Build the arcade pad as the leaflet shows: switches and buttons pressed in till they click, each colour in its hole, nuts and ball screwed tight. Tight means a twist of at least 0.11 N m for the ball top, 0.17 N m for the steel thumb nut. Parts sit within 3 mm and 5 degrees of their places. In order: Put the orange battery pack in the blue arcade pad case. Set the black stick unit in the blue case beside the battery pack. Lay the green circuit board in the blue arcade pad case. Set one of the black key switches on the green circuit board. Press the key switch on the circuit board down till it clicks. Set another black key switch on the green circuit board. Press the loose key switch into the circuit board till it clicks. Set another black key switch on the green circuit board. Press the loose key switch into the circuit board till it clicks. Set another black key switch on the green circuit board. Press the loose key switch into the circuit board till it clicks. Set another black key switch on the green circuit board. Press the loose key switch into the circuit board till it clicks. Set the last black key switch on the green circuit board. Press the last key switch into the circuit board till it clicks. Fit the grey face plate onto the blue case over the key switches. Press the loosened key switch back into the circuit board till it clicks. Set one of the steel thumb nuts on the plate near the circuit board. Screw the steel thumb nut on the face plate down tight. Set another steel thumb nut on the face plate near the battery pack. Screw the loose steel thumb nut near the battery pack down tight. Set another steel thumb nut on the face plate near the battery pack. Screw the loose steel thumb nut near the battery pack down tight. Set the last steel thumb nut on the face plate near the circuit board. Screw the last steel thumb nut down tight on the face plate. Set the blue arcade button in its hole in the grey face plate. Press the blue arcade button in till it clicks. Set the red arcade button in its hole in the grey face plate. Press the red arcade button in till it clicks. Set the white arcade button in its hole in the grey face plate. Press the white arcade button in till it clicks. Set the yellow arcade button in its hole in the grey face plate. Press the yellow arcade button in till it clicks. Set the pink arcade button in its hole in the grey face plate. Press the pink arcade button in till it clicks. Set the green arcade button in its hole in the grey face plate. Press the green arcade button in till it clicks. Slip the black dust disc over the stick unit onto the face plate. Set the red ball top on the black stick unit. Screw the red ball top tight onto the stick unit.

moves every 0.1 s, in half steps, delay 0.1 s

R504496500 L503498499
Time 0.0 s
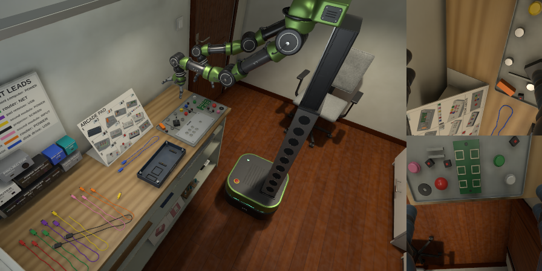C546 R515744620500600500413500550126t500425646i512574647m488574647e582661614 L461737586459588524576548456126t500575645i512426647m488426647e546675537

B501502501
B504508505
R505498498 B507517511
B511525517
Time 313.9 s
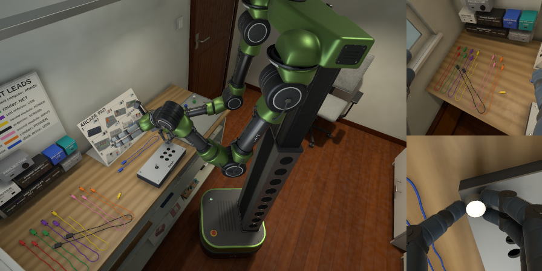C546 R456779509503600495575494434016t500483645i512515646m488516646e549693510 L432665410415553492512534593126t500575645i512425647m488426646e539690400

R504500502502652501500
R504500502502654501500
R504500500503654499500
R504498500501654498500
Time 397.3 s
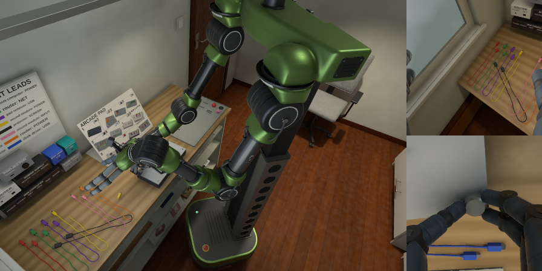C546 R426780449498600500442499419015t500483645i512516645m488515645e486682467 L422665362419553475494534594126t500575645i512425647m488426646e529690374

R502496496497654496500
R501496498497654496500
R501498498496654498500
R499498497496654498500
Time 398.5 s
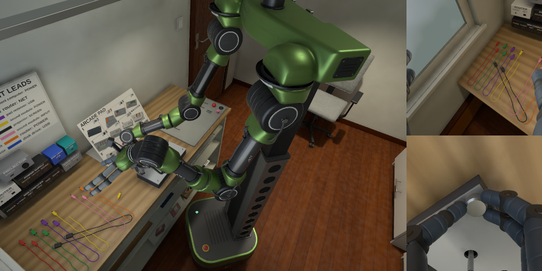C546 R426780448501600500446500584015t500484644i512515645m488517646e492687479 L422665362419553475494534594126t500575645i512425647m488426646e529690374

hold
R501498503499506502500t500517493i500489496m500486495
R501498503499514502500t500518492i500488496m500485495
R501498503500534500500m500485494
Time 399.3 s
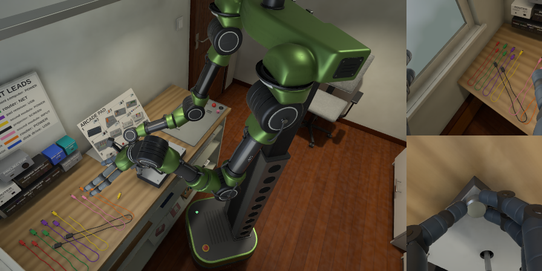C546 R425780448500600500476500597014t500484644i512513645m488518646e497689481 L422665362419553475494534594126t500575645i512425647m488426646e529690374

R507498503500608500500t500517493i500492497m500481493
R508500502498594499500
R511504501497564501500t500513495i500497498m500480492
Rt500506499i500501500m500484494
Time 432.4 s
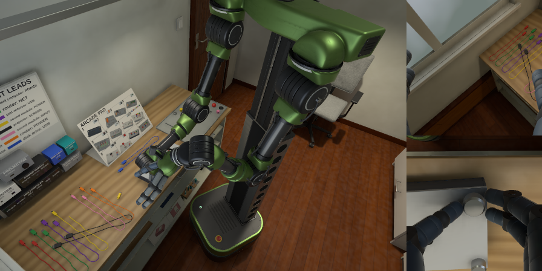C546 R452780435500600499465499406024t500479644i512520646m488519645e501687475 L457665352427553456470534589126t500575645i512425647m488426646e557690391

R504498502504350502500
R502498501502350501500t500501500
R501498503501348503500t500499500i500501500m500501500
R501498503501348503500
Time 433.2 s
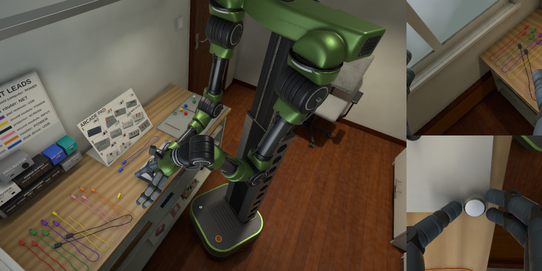C546 R452780435501600501596499472026t500478645i512521646m488520646e520693492 L457665352427553456470534589126t500575645i512425647m488426646e557690391

R500500500496378503500
R500500500496392503500
R496498498496424503500
R497498501496456503500
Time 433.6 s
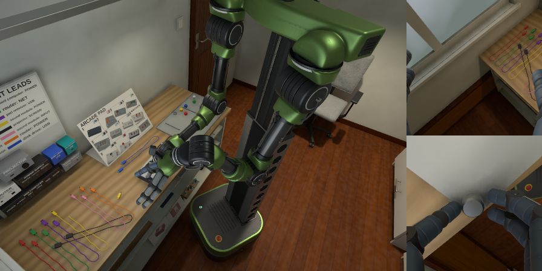C546 R452780435501600501591498541028t500477645i512522646m488522646e525693499 L457665353427553456470534589126t500575645i512425647m488426646e557690391

hold
hold
hold
hold
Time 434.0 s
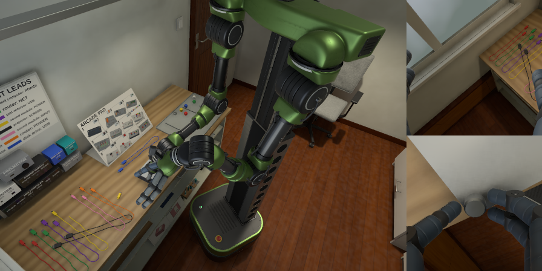C546 R452780435500600500582500558028t500477645i512522646m488522646e526693499 L457665352427553456470534589126t500575645i512425647m488426646e557690391

R502498501500504500500t500502500i500498500m500497500
R502498501500506500500t500504500i500496500m500495500
R502498501500512500500
R500500500500516500500t500504500i500496500m500495500
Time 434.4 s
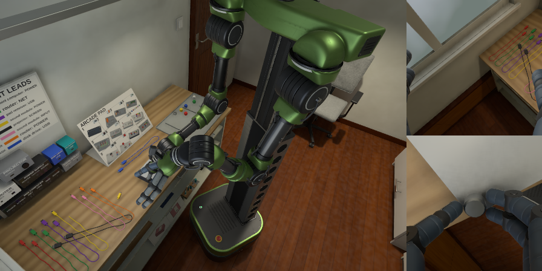C546 R452780435500600500583500556023t500479645i512520646m488519646e526693500 L457665353427553456470534589126t500575645i512425647m488426646e557690391

R502500501500530500500t500501500i500496500m500497500
R502500501500548500500t500501500i500499500
R501500503500574500500t500507498i500496499m500495498
R501498503500598500500t500511496i500494498m500492497
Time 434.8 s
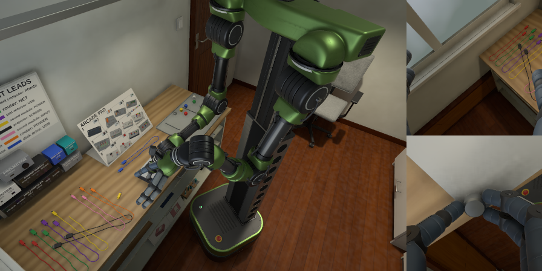C546 R452780435500600500591500540019t500480645i512517646m488516647e526693499 L457665352427553456470534589126t500575645i512425647m488426646e557690391

R501498503500622500500m500493497
R501498503501638503500t500513495i500492497m500491497
R501498503501650503500t500515494i500492497m500491497
R501498503501654503500t500515494i500491497m500490497
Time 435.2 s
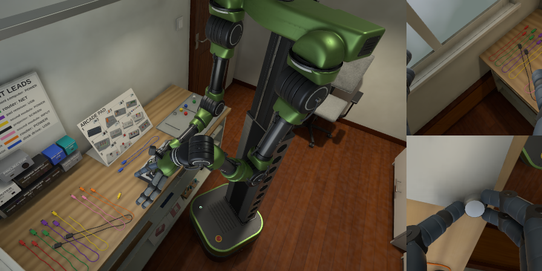C546 R452780435501600499597499477016t500482645i512515646m488515646e522693494 L457665352428553456470534589126t500575645i512425647m488426646e557690391

R502498501502656501500
R502498501502656501500m500489496
R504496502503656499500
R504496502503654499500
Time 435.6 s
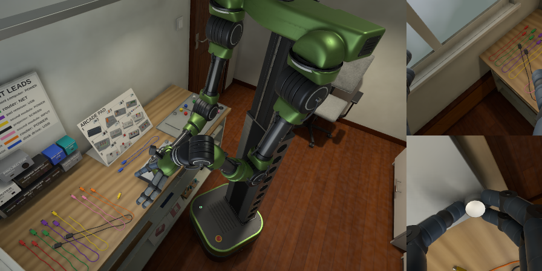C546 R452780435499600499548499412015t500483644i512515646m488514646e513691483 L457665353427553456470534589126t500575645i512425647m488426646e557690391

R503496499501654498500
R503498499501654498500
R503498499499656497500
R503496499499656497500
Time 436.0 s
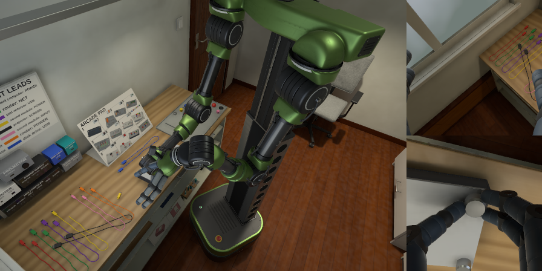C546 R452780436498600500467499406015t500483644i512515646m488514646e503687475 L457665352427553456470534589126t500575645i512425647m488426646e557690391

R503496499497656496500
R503498499497656496500
R501498498497656496500
R501498498498656499500
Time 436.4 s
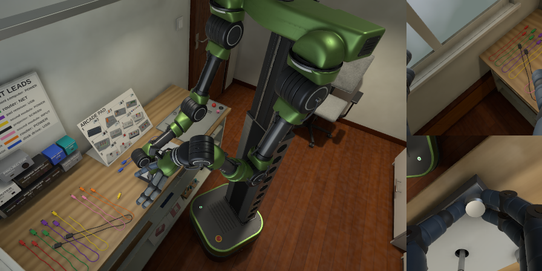C546 R452780435499600500407499462015t500483644i512515646m488515646e498686476 L457665352427553456470534589126t500575645i512425647m488426646e557690391

R500498500498656499500
R500498500498656499500
R500498500498656499500
R500498500497656501500
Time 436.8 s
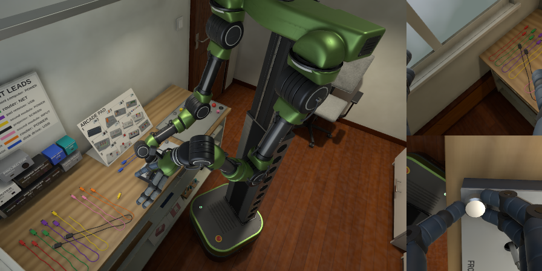C546 R452780435499600501410499544015t500483644i512515646m488514646e502689484 L457665352427553456470534589126t500575645i512425647m488426646e557690391

R500498500497656501500
R500498500497656501500
R499498502496652503500
R499498502496648503500
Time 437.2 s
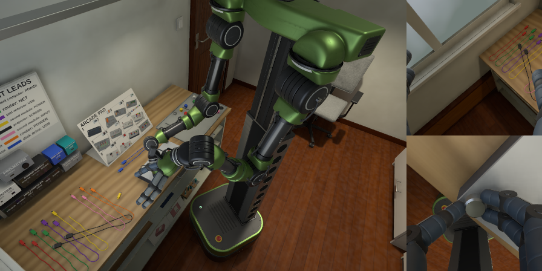C546 R452780435501600502473499596015t500483644i512515646m488514646e514692492 L457665352427553456470534589126t500575645i512425647m488426646e557690391

R500496500496616505500
R500496500496572505500
hold
hold
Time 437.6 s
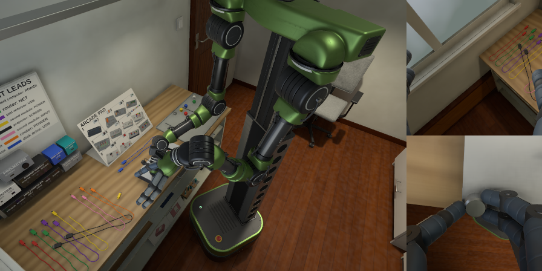C546 R452780435501600500532500595015t500483644i512516646m488514646e523693497 L457665352427553456470534589126t500575645i512425647m488426646e557690391

hold
hold
R501496503500486500500t500513496m500491497
R501496503500468500500t500506498i500496498m500496498
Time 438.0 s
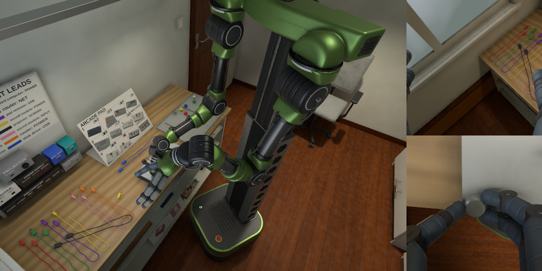C546 R452780435500600500534501594015t500483644i512516646m488515646e524693498 L457665353427553456470534589126t500575645i512425647m488426646e557690391

R501496503502430501500t500499500i500501500m500501500
R501496503502394501500t500498500i500502500m500502500
R502498501500368500500t500498499i500503500m500503500
R502498501499354497500t500498499i500503500m500503500
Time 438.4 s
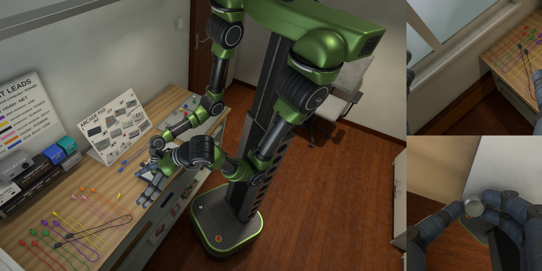C546 R452780435499600501497499600020t500480645i512517646m488516646e521693496 L457665352427553456470534589126t500575645i512425647m488426646e557690391

R503498499499350497500
R502496501499348497500
R504496502499348497500i500502500m500503500
R504496502502348496500t500499501m500503500
